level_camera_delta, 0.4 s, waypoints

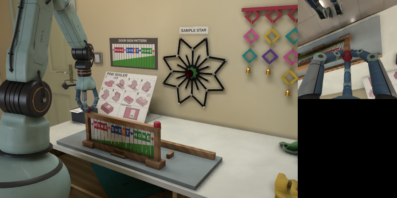R -281 327 1165, 0 100 0, -7 0 100, 21, tips 0 -18 145, 15 9 145, -16 10 145. Base. Camera 522, 0 24 97, 100 2 0

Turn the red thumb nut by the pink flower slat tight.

R501500500500602501485t500517491i479489487m523486485 B500500500
